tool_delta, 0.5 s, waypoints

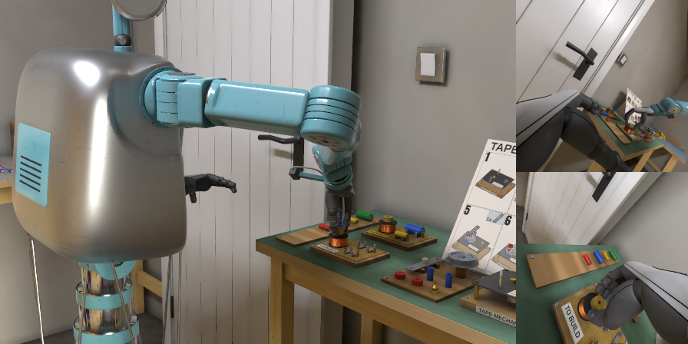R 191 467 1472, 0 100 -1, 43 1 90, 31, tips 15 24 124, 24 69 125, 6 70 126. L -117 441 1693, 50 14 -85, -86 20 -47, 96, tips 15 12 123, 21 -106 124, 4 -106 125. Base. Camera 1342, 0 22 98, 100 0 0

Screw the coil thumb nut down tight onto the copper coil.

R499501500499499433501t500500500i500500500m500500500 L500500500
